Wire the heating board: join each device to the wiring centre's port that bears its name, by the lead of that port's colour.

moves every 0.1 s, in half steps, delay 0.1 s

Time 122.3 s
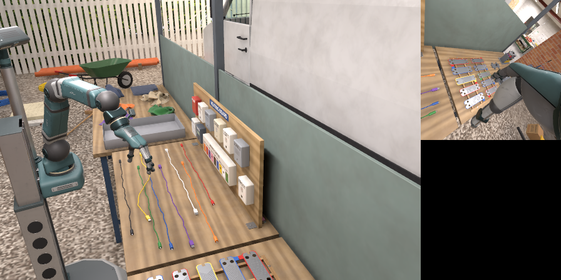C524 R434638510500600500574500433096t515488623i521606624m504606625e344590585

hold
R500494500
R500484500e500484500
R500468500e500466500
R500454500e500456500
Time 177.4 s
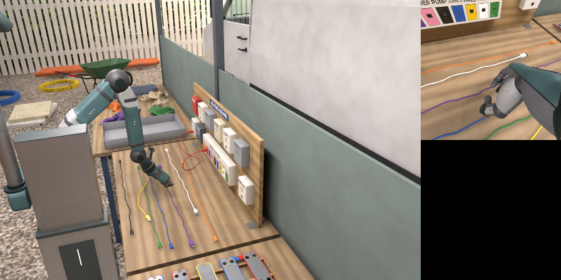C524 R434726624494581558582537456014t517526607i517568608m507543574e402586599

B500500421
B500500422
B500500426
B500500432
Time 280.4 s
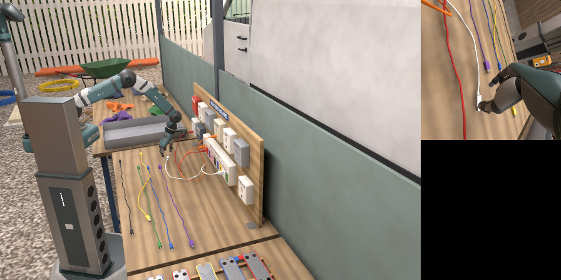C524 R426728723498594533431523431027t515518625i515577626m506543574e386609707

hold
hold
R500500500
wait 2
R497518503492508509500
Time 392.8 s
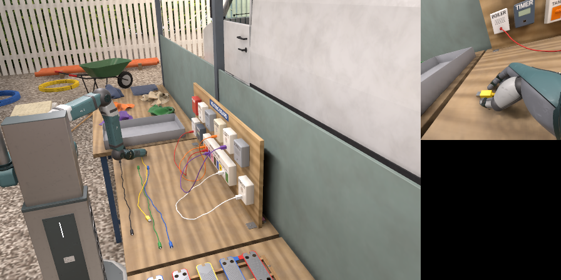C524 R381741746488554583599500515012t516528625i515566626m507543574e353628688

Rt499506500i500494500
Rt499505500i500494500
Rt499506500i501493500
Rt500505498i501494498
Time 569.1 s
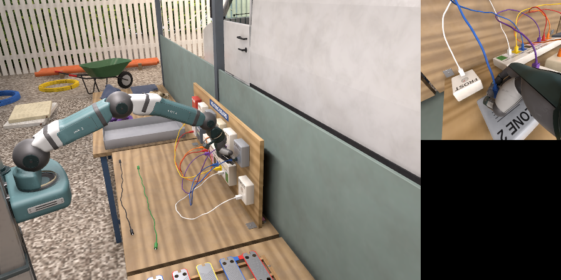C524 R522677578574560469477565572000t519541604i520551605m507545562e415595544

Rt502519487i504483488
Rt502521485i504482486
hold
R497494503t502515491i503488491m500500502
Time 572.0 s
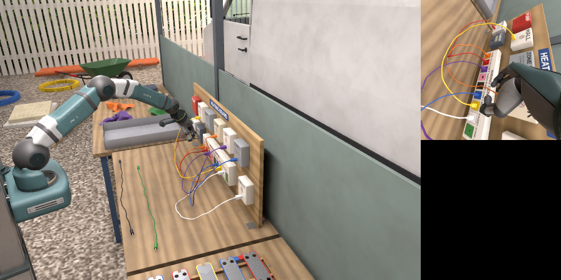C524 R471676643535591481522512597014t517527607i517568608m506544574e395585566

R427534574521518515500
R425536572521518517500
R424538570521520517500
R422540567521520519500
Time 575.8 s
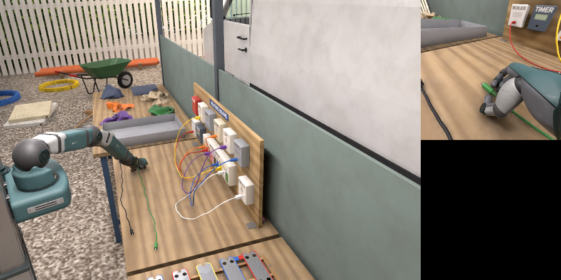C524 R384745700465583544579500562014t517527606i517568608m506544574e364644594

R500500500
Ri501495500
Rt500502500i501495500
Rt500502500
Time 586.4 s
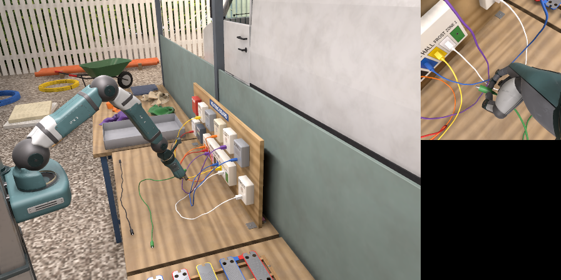C524 R460708615506564576545567441002t518534607i522557608m506545562e399583560

R602524475506524499500
R603522477506522499500
R602522481506522499500t502513493i499488493
R594518489507518497500
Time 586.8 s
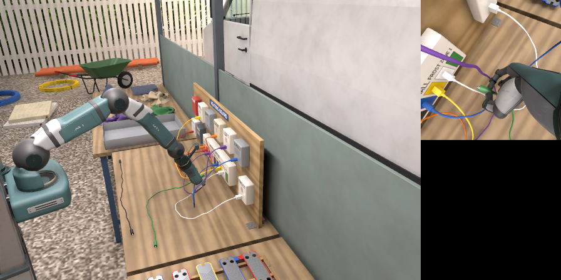C524 R485714610521561577533570436002t517534606i521557608m506545562e410598556

R585514496507516497500
R570510499504512499500
R554506503504510499500
R530502502
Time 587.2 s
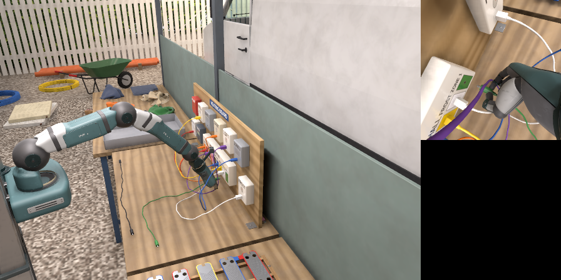C524 R500716611528558577528572436001t517534606i518557608m506545562e415610555

R510500500
Rt502511495i502489494
Rt501507497i501492496
Rt501506498i501494497
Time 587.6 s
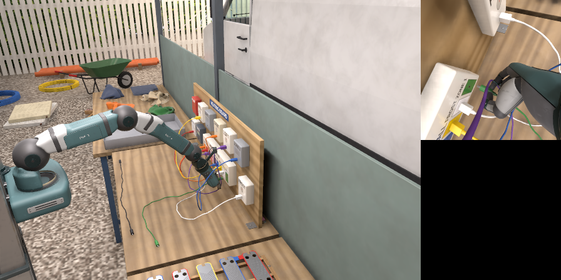C524 R501716611529557577528572436001t517534606i518557608m506545562e415611555

hold
hold
hold
hold
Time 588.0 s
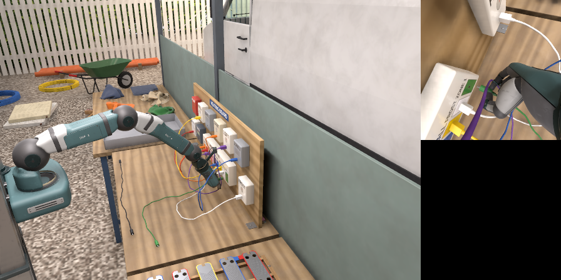C524 R501716611529557577528572436002t517534607i518557608m506545562e415611555

hold
R506500511501502504500
R512500521501506506500
R514500521501506506500
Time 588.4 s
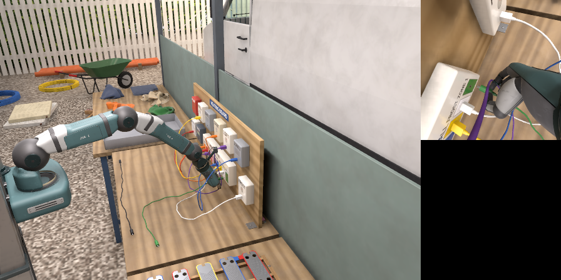C524 R502716612529557576526572436002t517534607i518557608m506545562e415612555

R511502515501504504500
R509500508500502502500
R507500504
R506498501
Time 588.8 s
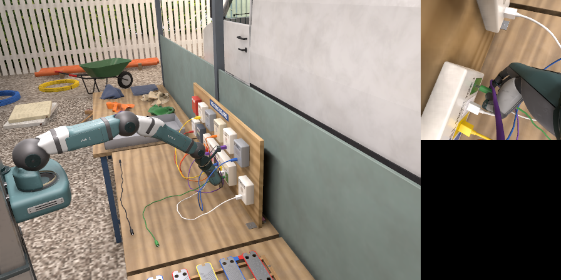C524 R504716615529558576522573435002t517534607i518557608m506545562e415618556

R506500501
R508498502
R510498502
R510498502t502508496i502492496
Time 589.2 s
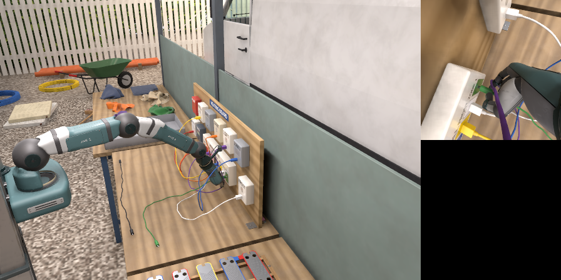C524 R506716615529558576522573435002t517534607i518557608m506545562e415619556

R510498502t502509495i502491495
R510496502t502510495i502490494
Rt503511495i502489494
Rt503512494i502488493
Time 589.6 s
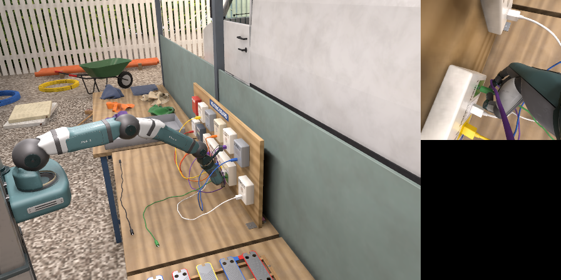C524 R507716615530559576522573435002t516534606i519557608m506545562e416621556

Rt503513494i502487492
hold
hold
R503498503500500500500
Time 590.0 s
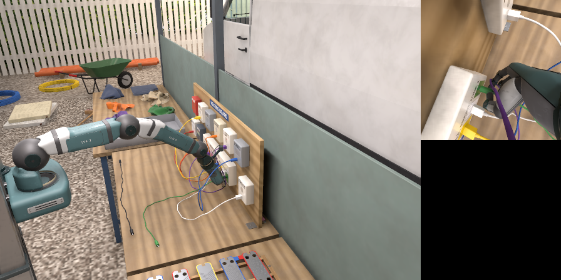C524 R507716615530559575521573435001t516535606i520557609m506545562e416621556

R503498505
hold
hold
R505496505t503515492i501485490m500500501
R509494506t504522487i503479485
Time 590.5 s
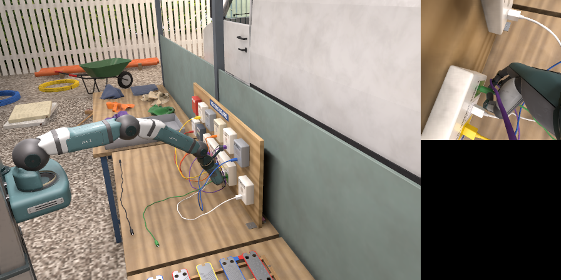C524 R507716615530559575521573435001t516535606i520557609m506545562e416621556

R512492509t504522486i503478484
R514492509t505522486
R516492510t505522486
R518492510
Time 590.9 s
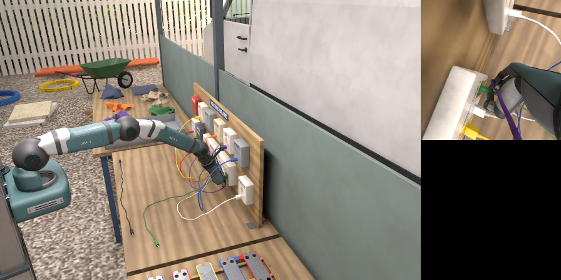C524 R508716615529559575521573435001t515535606i519558609m506545563e416623556

R519492508
R519492506
hold
hold
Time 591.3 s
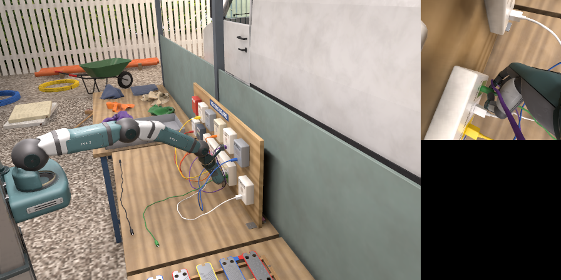C524 R508715616529559575520573435001t514536606i518558609m506545563e416624556

R509494504
R504498501
R498498498
R495500497i505477483m500500499
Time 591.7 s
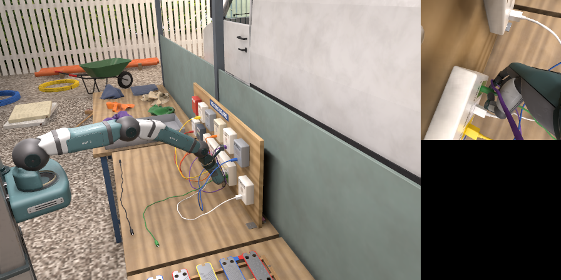C524 R508716615530559575521573435001t514535606i518558609m506545563e416623556

R496500499
R496500501
hold
hold
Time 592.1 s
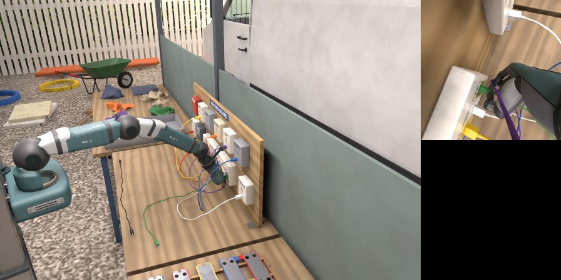C524 R507716615530559575521573435001t516535606i519557609m506545562e416621556

R498498500
hold
hold
hold
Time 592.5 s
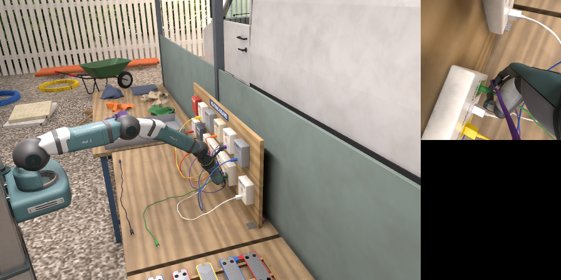C524 R507716615529559575521573435001t516535606i519557609m506545562e416621556

hold
hold
hold
R498496498t505523485
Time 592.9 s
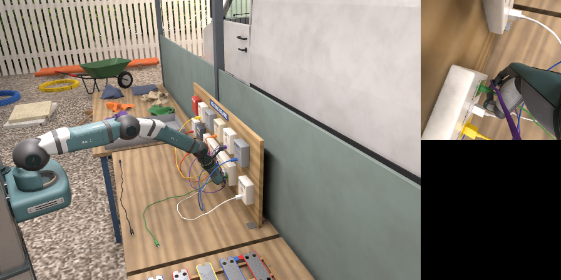C524 R507716615529559575521573435001t516535606i519557609m506545562e416621556

Rt504518489i504482487m500500502
Rt502505496i501495494m500499506
Rt501494500i499508498m500497509
R499498496t501491501i499511498m500498508
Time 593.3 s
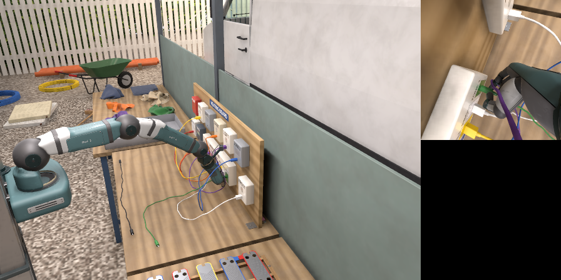C524 R507715615529559576521573435002t517534605i518559608m506543568e416621556

R499498494t501490502i499511500m500500504
R496492489500502500500t500494500i499509500m500501504
R488484481t500498499
R476476470500502500500t500501499
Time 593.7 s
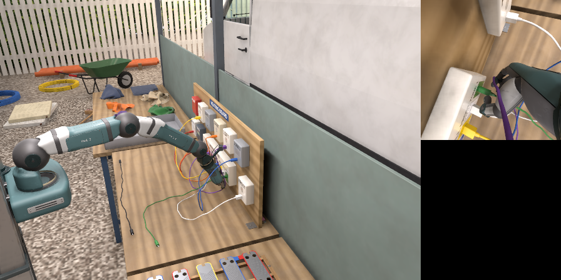C524 R506714613530558575521573435016t517525606i517570607m506543574e415616555

R462472465500502500500t500503500i500498500m500501500
R446472464t500507498i501492498m500500498
R432474463t501512496i502487496m500500497
R421476467500498500500t500499500i500499500m500500501
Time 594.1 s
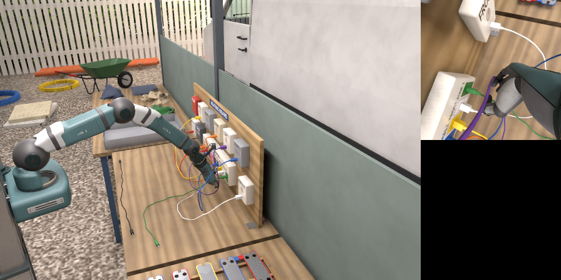C524 R497709606531558575521573435010t517530605i517567606m506543573e414603554

R416480472t500495502i499503502
R413484477500496502500
R412488479500494502500
R412490481500494502500
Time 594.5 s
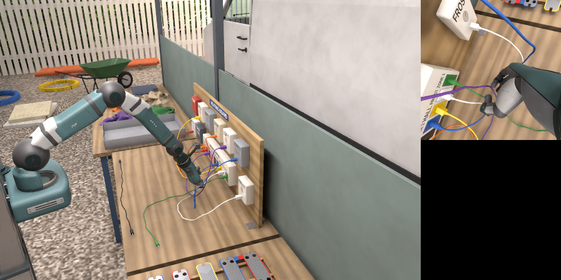C524 R479705600530558576522573435013t517527606i517567607m506544574e407587551

R413492477498492502500
R430500454494488499500
R450512426488484497500
R479524408486486497500
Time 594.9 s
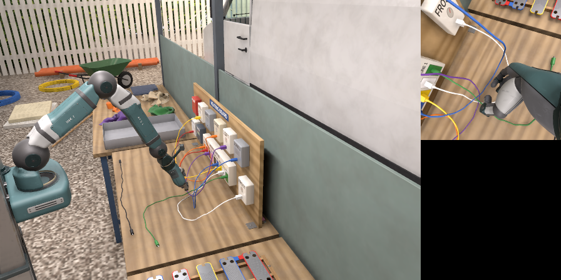C524 R463704592525560576527571435014t517527606i517567607m506544574e401577549

R499530400486490499500
R510536398486492499500
R514538395486492499500
R514540395486490499500
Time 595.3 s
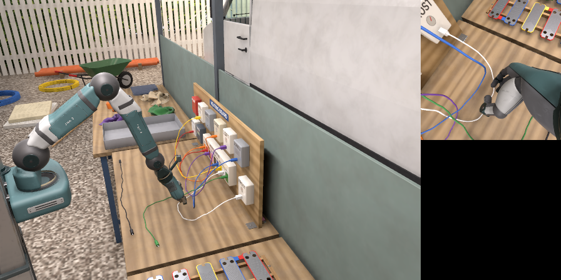C524 R462711571520567571533564430014t517527606i517567607m506544574e406577541

R514540395486490499500
R508544395484488499500
R500544396484486499500
R485540399485486501500
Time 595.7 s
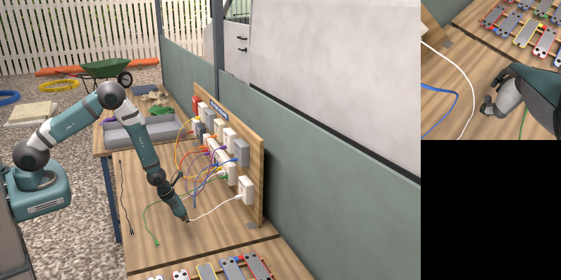C524 R464721547514575564541554427014t517527606i517567607m506544574e414583528

R475534407487490501500
R482520441
R490508478498498500500
R499500496
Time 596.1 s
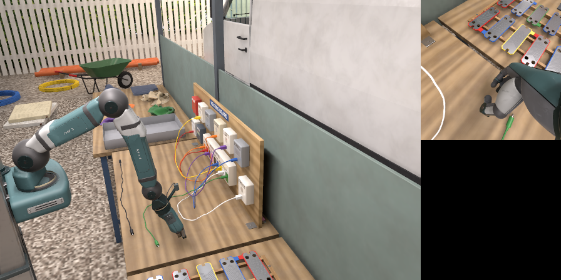C524 R460726534511579560544550426014t517527606i517567607m506544574e417586521

hold
hold
R500500498
R500500500 B500500501
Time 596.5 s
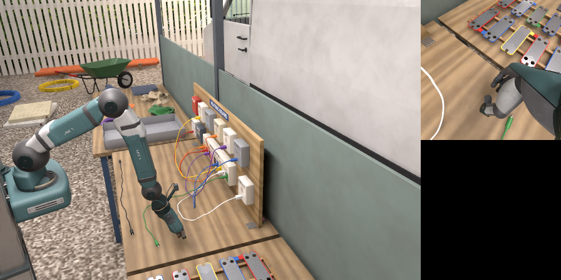C524 R460726534511579560545550426014t517527606i517567607m506544574e417586521

B500500507
B500500516
B500500526
R500500502 B500500535
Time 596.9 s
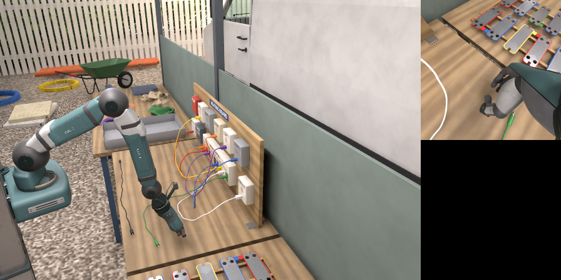C524 R459726539508579561548550428014t517527606i517567607m506544574e416586524

B500500543
B500500550
B500500556
R500500502 B500500563
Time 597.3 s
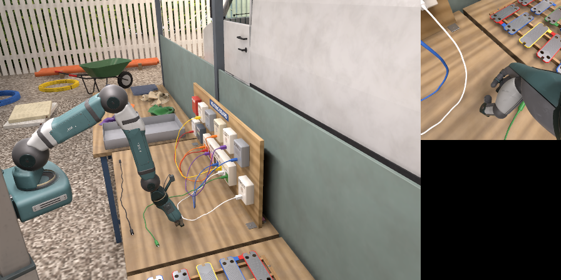C524 R454726555501579561556550434014t517527606i517567607m506544574e414586533

B500500569
B500500574
B500500577
B500500580
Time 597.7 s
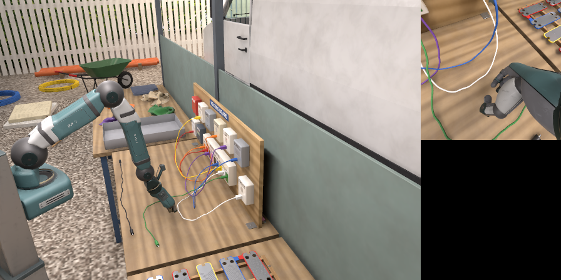C524 R441726580488579560568550447014t517527606i517567607m506544574e406586549

B500500583
B500500584
B500500585
B500500585
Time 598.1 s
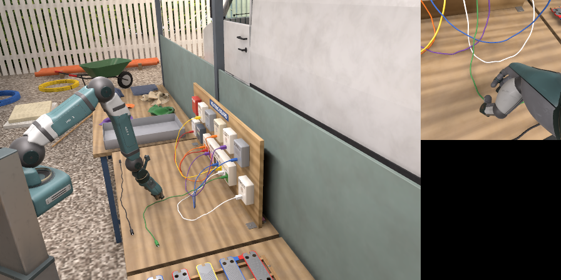C524 R420726604474579555579550465014t517527606i517567607m506544574e394586566

B500500583
B500500580
B500500577
B500500573
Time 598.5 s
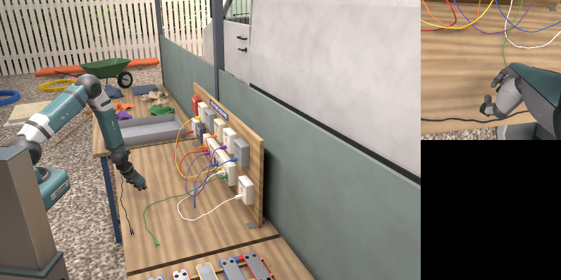C524 R390726625460579546586550488014t517527606i517567607m506544574e373586583

B500500568
B500500562
B500500555
B500500548
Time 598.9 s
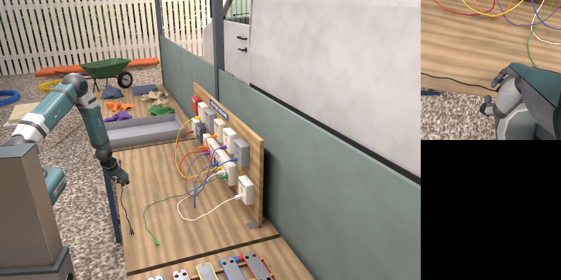C524 R367726634452579538586550504014t517527606i517567607m506544574e358586589

B500500541
R500498500 B500500533
B500500524
R502500500 B500500515
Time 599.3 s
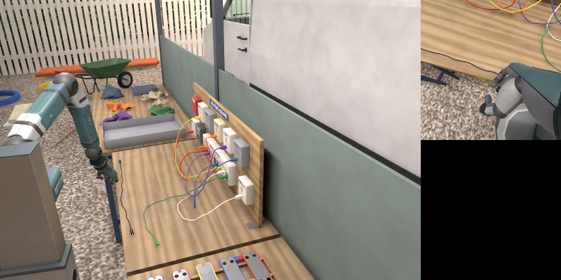C524 R354726637449579534586550512014t517527606i517567607m506544574e350586591

hold
R502500498 B504500501
B513500500
B524500500
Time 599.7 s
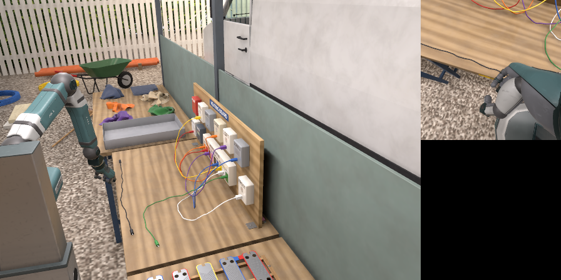C524 R352726638448579533585550514014t517527606i517567607m506544574e348586592

B534500500
R499502504 B542500500
B550500500
B557500500
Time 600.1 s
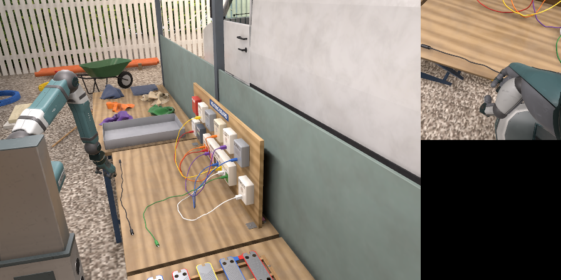C524 R349726653448579533585550514014t517527606i517567607m506544574e345586605

R500502502 B563500500
B567500500
B569500500
B570500500
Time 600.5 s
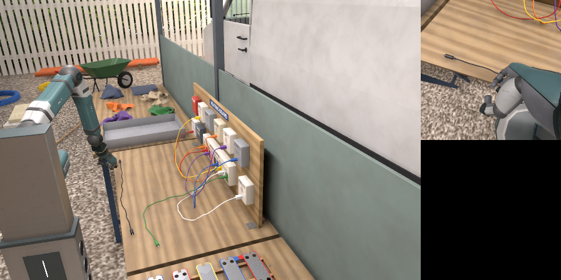C524 R344726680448579533585550514014t517527606i517567607m506544574e341586631

B569500500
B567500500
B563500500
R500498498500500500500 B558500500
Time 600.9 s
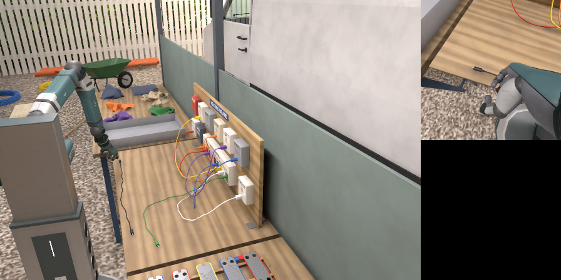C524 R339726709448579532585550514014t517527606i517567607m506544574e335586660

B552500500
B544500500
B535500500
B525500500
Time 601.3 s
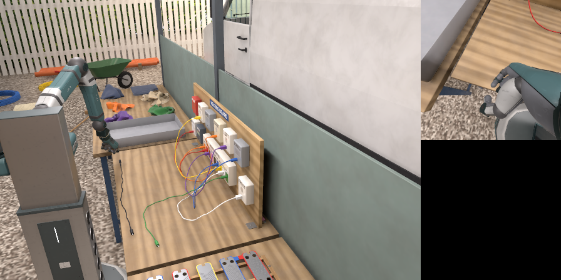C524 R335726731448579532585550513014t517527606i517567607m506544574e331586685

B515500500
B505500499
B500500492
B499500480
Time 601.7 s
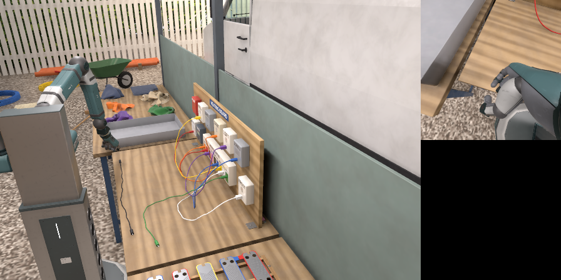C524 R334726734448579532585550513014t517527606i517567607m506544574e330586689

B500500465
R502502502 B500500453
B500500443
R502500498 B500500435
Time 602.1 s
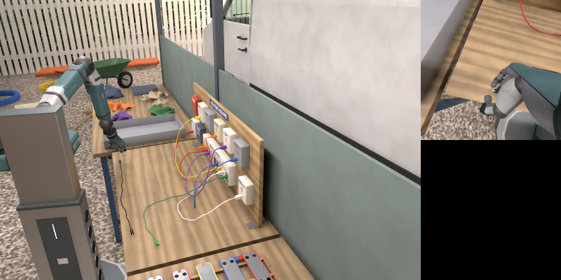C524 R349726731452579538586550504014t517527606i517567607m506544574e338586687

B500500428
B500500424
B500500422
B500500422
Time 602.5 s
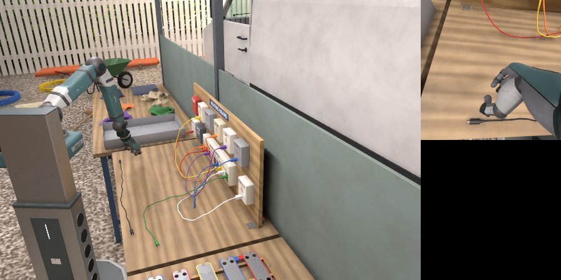C524 R379726718463579548585550483014t517527606i517567607m506544574e359586677

B500500425
B500500430
B500500437
B500500446
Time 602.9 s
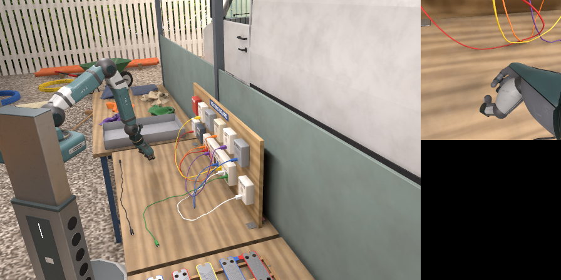C524 R402726701474579555579550466014t517527606i517567607m506544574e374586665

B500500457
B500500469
R498500502 B500500482
hold
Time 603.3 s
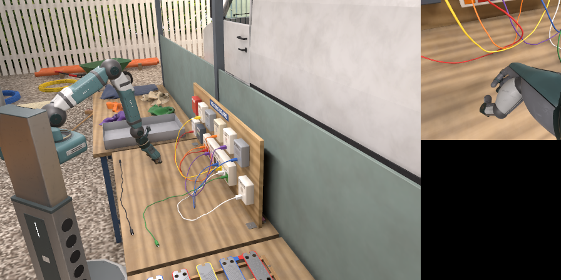C524 R411726692479579557576550458014t517527606i517567607m506544574e380586659

hold
hold
hold
R514492472497498497500
